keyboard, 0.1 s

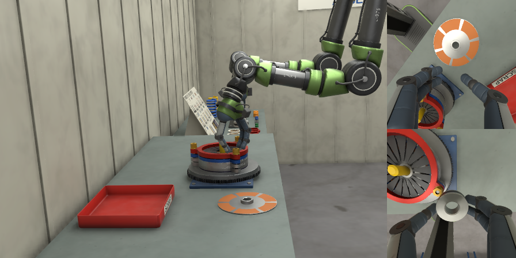R 168 341 1731, -1 100 -1, 7 1 100, 48, tips 0 -32 144, 12 33 146, -12 32 146. L 108 343 1358, 8 100 5, -85 9 -52, 34, tips 0 26 145, 12 -25 147, -12 -25 147. Base. Camera 519, -1 20 98, 100 6 0

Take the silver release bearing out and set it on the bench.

R> d14 w19 e1 x15
